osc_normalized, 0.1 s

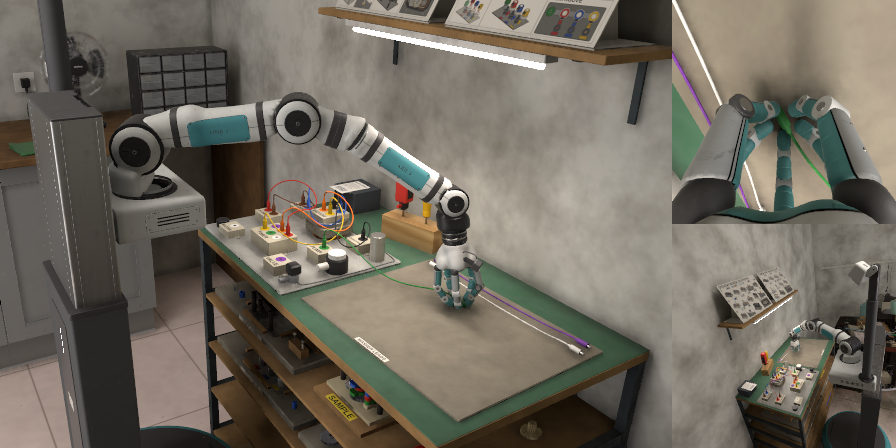R 692 -400 25, 7 -17 -98, -39 90 -19, 27, tips 0 -21 146, 20 -6 147, 13 17 147, -13 18 147, -21 -7 147. Base. Camera -353 -1459 817, 50 78 -38, 85 -53 2

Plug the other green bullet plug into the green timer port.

[0.003, -0.008, 0.003, 0.000, 0.000, 0.000, 0.73, 0.000, 0.000, 0.000, -0.006, 0.000, 0.000, 0.000, 0.000, 0.000, 0.000, 0.000, 0.000, 0.006, 0.003, 0.000, 0.000, 0.000, 0.000]
